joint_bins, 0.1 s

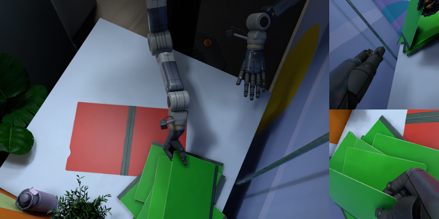R joints 9 34 -3 69 -10 -59 135, 703 -303 893, 91 23 -35, -9 -71 -70, 0, tips 15 40 124, 23 53 125, 4 49 125, -12 48 120, -28 50 109. L joints 51 54 -111 113 -2 -52 66, 478 42 892, 34 -15 -93, -85 36 -38, 30, tips 56 -104 75, 27 -144 96, 4 -154 102, -18 -145 97, -40 -123 85. Torso joints 590. Camera 889 -438 2089, -32 11 -94, 32 95 0

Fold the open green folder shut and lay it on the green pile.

128 128 128 128 128 128 128 0 129 124 130 128 130 129 128 129 128 128 128 128 128 128 128 128 128 128 128 128 128 128 79 128 128 128 128 128 128 128 128 128 128 128 128 128 128 128 128
